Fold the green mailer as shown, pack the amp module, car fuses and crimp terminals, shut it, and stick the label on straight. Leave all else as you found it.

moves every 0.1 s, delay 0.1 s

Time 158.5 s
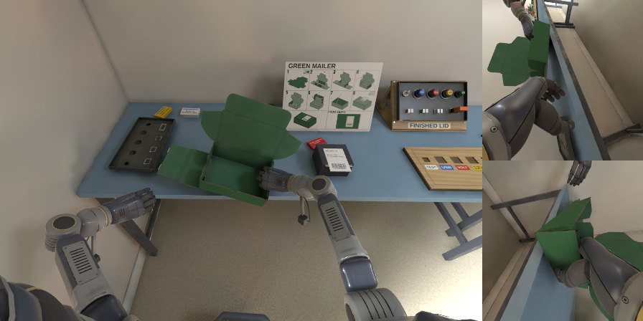C549 R526669368488573567402481504003t517538623i523556624m504555624r488553621l473555608e566631260 L415665344484567573402500479059t515490624i521417626m504417626r487416622l472414609e446636247

hold
hold
R499499499498500493500t501531484i497484493m501491496
R497499499496500486500t500525488i496487494m501492496r501495498
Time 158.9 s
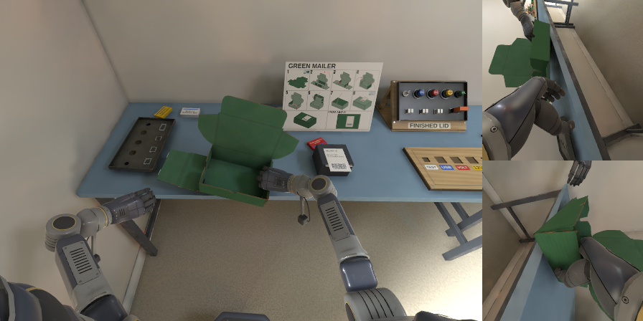C549 R526669368488574567402481504003t517537623i524556624m504555624r488554621l473555608e566631260 L416665344484567573402500479059t515490624i521417626m504417626r487416622l472414609e446636247

R497500500496499484500t499521491i497489495m500494497r500496498l500501501
R498500500496499486500t499518493i499490496
R499502499498500492500t499516494i500491497m500495498r500497499
R500504499t498514495i500491497
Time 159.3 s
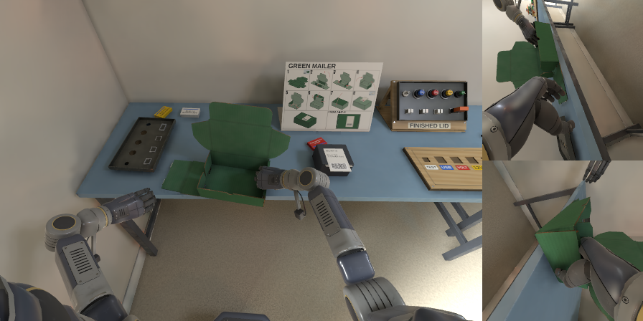C549 R525670368505579561400503503003t516537623i521557624m504555624r487553621l473556609e567629265 L416665344484567573402500479059t515490624i521417626m504417626r487416622l472414609e447636247

R501508499t498513495i500492497l500499500
R501512498m500496498
R501517498t498512495i500493497
R501522498t501513496m500497499r500499500
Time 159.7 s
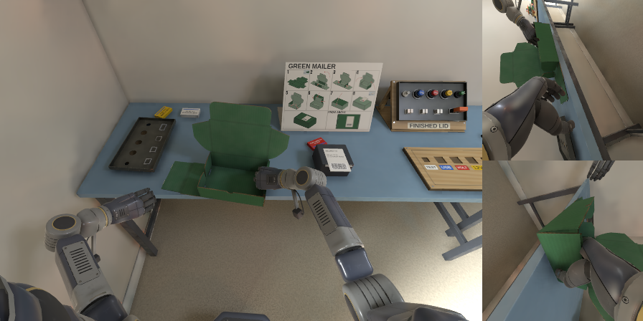C549 R525671369506579561400505504004t516536623i521556624m504555625r487553621l473555609e567629266 L416665344484567573402500479059t515490624i521417626m504417626r487416622l472414609e447636248

R502523498i499494498
hold
hold
Rr501498499
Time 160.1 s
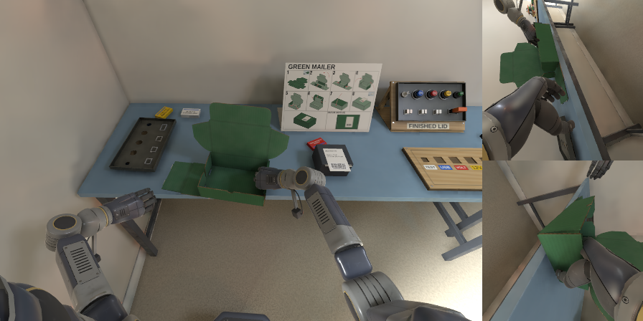C549 R525672370506580560400504505004t514536623i520556624m504555625r487553621l473555609e567629268 L416665345484566573402500479059t515490624i521417626m504417626r487416622l472414609e447636249

hold
R502519498
R502513498
R502506498
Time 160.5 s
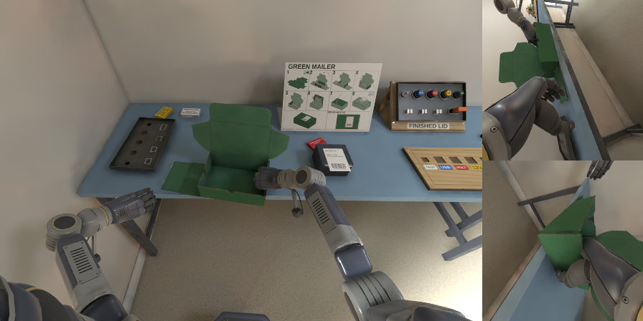C549 R525672370506580560400505505004t514536623i520556624m504555625r488553621l473555609e567629268 L416665344484566573402500479059t515490624i521417626m504417626r487416622l472414609e447636249

R502499498
R502493498
R501493498
R500495498
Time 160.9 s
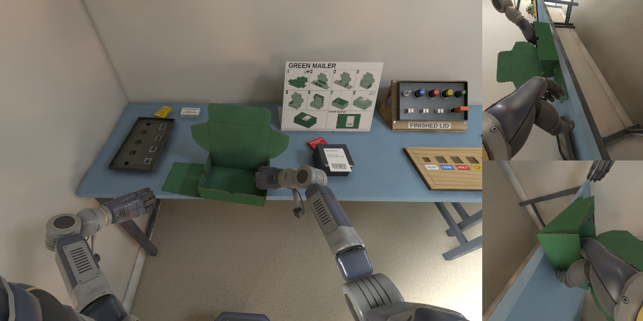C549 R525670368507580560400506504005t515536623i520557624m504555625r488553621l473555609e567629265 L416665344484567573402500479059t515490624i521417626m504417626r487416622l472414609e446636247

hold
hold
R500499499501497500500e505497503
R500499499501494500500e506496506
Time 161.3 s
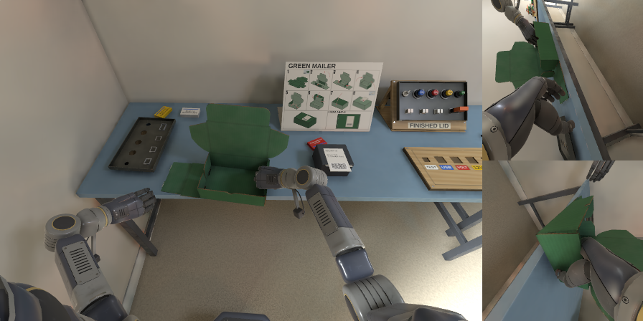C549 R525669368506579561400506503005t515536623i520557624m504555625r488553621l473555609e567629265 L416665344484567573402500479059t515490624i521417626m504417626r487416622l472414609e447636247

R501499498500492501500
R500500498500492501500
R501502499500495500500
R500504499500497500500
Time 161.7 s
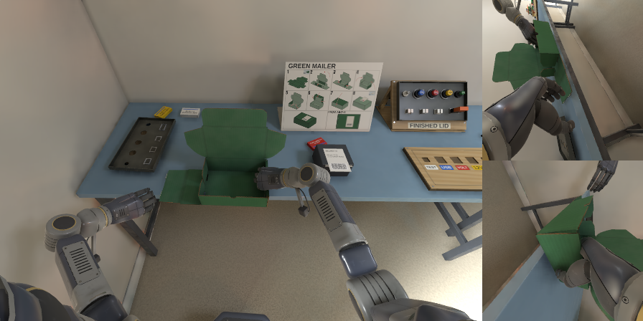C549 R525670368499579562400505492005t515536623i520557624m504555625r488553621l473555609e569628267 L415665344484567573402500479059t515490624i521417626m504417626r487416622l472414609e446636247

R500503498t501512496i500494498r500498499
hold
hold
Rt501514495i500492497m501495498
Rt500511496i500494498m500496498r500499500
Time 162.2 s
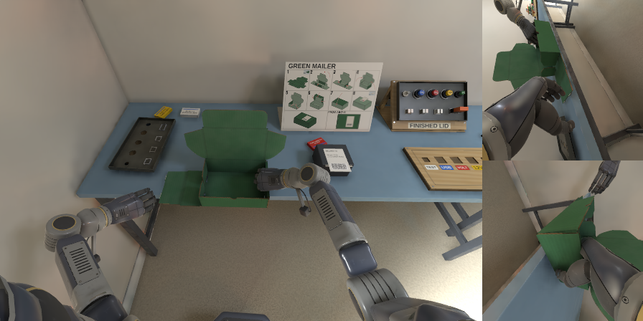C549 R525671368498579562401506490005t515536623i521557625m504555625r488553621l473555609e569628268 L416665344484567573402500479059t515490624i521417626m504417626r487416622l472414609e446636247

Rt500504499i500498499m500499499
Rt500499500i500501500m500501500r500501500l500501500
Rt500498500i500502500m500502500r500502500l500503500
Rt500497500i500503500m500503500r500504500l500504500
Rt500496500i500504500m500505500r500505500l500505500
Rt500488500i500512500m500515500r500514500l498515500
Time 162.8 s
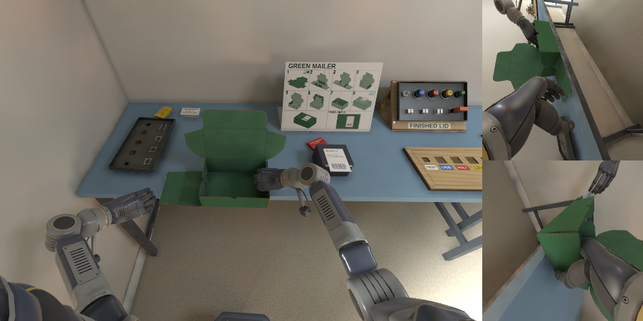C549 R525671368498579562401505490011t515533624i521560625m504558625r488556622l473558609e569628268 L416665344484567573402500479059t515490624i521417626m504417626r487416622l472414609e446636247

Rt500480501i500520501m500517500r500518500l498521501
Rt500481501i500519501m500520500r500522500l500521500
Ri500512500l501513499
Rm500508500r500509500l501507499
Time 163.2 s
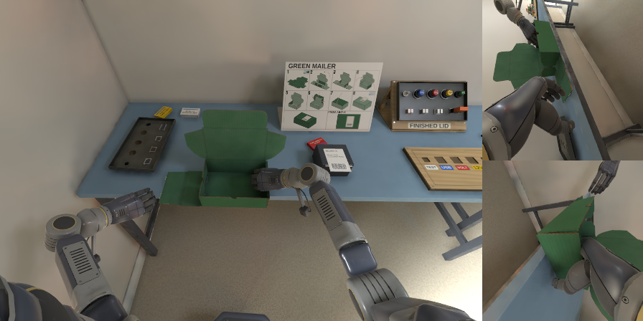C549 R525671368498579561401505490051t515513625i521580626m504579625r488578622l472581610e569628268 L416665344484567573402500479059t515490624i521417626m504417626r487416622l472414609e446636247

Ri500502500
hold
hold
R500498499
R501492500499501500500
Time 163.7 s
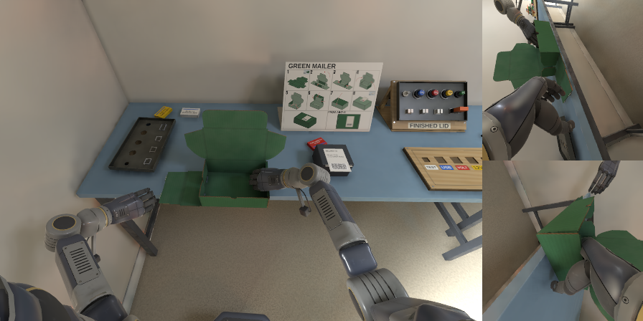C549 R525671368498579561401505490058t515510625i521583626m504583625r487583622l473586609e569628268 L416665344484567573402500479059t515490624i521417626m504417626r487416622l472414609e446636247

R501484500497502500500
R500477499493505500500
R499476497489509500500
R497476496486510499500
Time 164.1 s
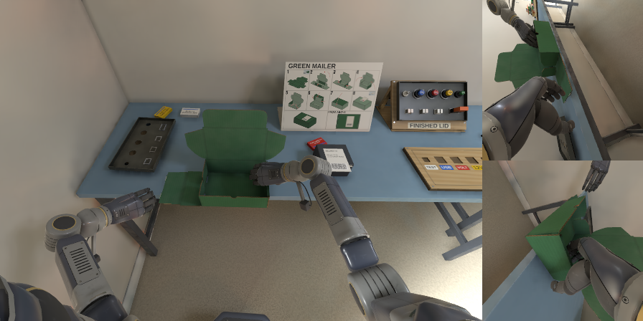C549 R525664367502584555400505496058t515510625i521583626m504583625r487583622l473586609e570627270 L416665344484567573402500479059t515490624i521417626m504417626r487416622l472414609e446636247

R496476496485510499500
R495477497485508500500
R492478497484505502500 L498502499
R489480498483504502500 L487518499
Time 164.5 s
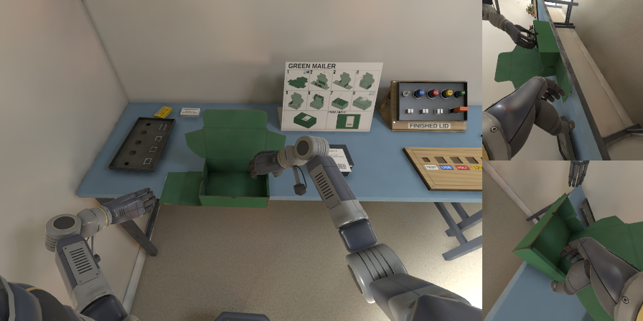C549 R523654365508594534400506508058t515510625i521583626m504583625r487583622l473586609e570622278 L415665344484567573402500479059t515490624i521417626m504417626r487416622l472414609e447636247

R485484498483504502500 L477535500
R479494499483505502500 L482545501
R475505500484505502500 L495546501
R476517500486505502500 L512538503
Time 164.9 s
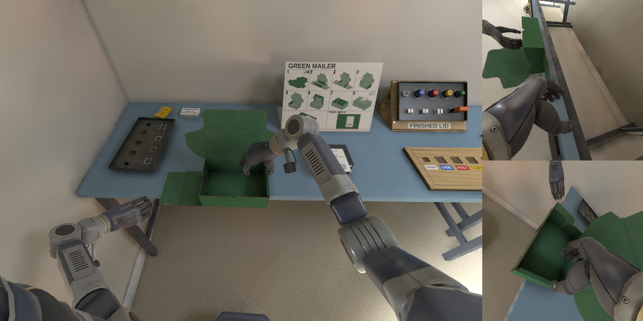C549 R515650364506600508401505513058t515510625i521583626m504583625r487583622l473586609e566614289 L408682344485567573402500479059t515490624i521417626m504417626r487416622l472414609e443635251

R481527500489505502500 L525526506
R489537501494503502500 L534513506
R496543500 L536502504
R499538499501500500500 L523490501
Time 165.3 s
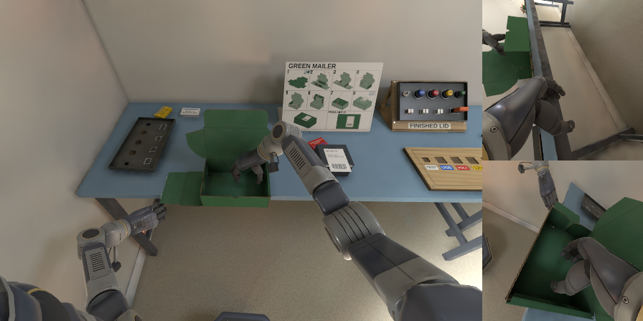C549 R507664364504600493402505518058t515510625i521583626m504583625r487583622l473586609e558609294 L420692347484567573402500479059t515490624i521417626m504417626r487416622l472414609e445635249

R500528499 L508479499
R501518500 L501470499
R502515498 L501465500
R503515498 L504465501r501500499
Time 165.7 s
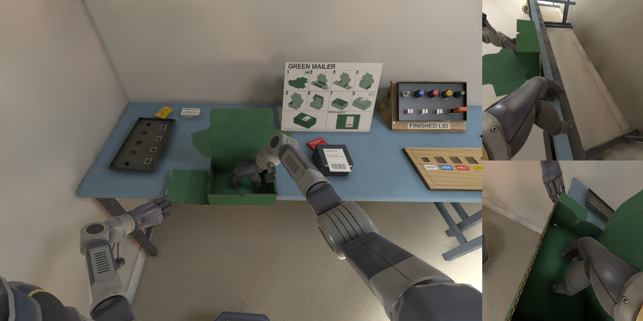C549 R506673366502600494402503518056t515510625i521581625m504581624r487583622l473586609e555609296 L424682347484566573402500479059t515490624i521417626m504417626r487416622l472414609e448636247

R504515498i500503500m500504502 L508467503
L512469503
Ri499504501m499505503 L515469503500501500500r499499500
Ri499505501m499506503 L519471505502504500500
